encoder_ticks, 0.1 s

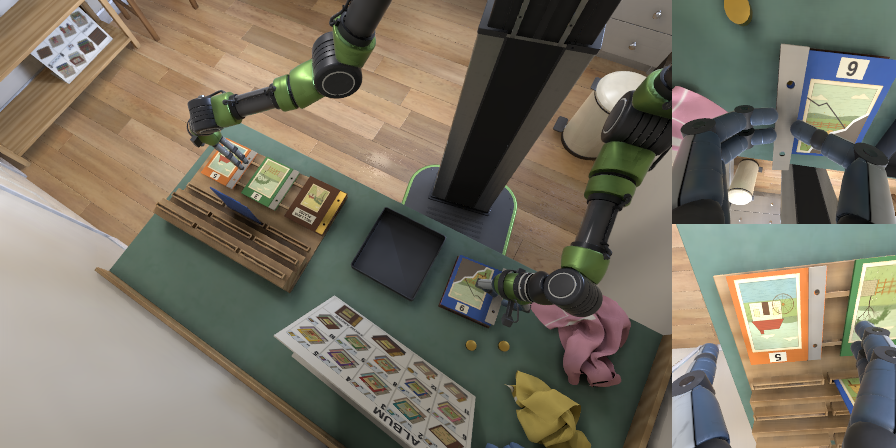R joints 64 21 59 -28 -50 -133, 289 -741 80, 0 1 -100, 16 99 1, 126, tips 0 -82 141, 12 81 142, -12 81 142. L joints -5 -3 85 40 -83 86, 428 119 53, 0 0 -100, -7 -100 0, 12, tips 0 15 129, 12 -14 130, -12 -14 130. Torso joints 795. Base. Camera 677 -95 1011, -29 -23 -93, -36 92 -12
2778,2288,2720,1724,1480,540,126,0,-82,141,12,81,142,-12,81,142,1992,2015,3015,2507,1098,3021,12,0,15,129,12,-14,130,-12,-14,130,795,0,0,2048

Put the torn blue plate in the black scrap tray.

2778,2288,2720,1724,1481,540,126,0,-83,141,12,81,142,-12,81,142,1991,2014,3027,2506,1090,3028,0,0,10,126,12,-11,129,-12,-11,129,795,0,0,2048
